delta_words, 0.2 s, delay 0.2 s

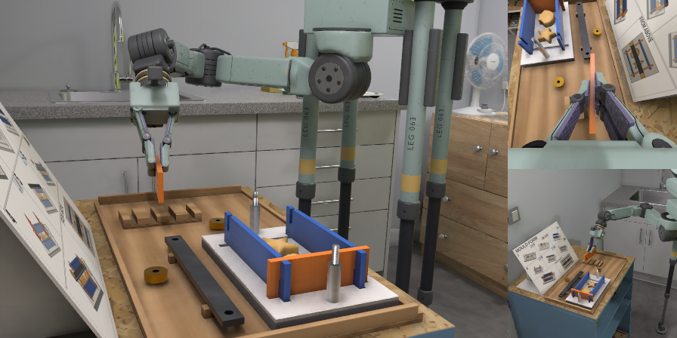R -154 182 844, 16 72 -67, -97 0 -23, 7. Base. Camera 1095, 0 22 98, 100 -2 0

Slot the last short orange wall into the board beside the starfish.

R right 37 up 18 near 26 cw 17 close 7 B500500500
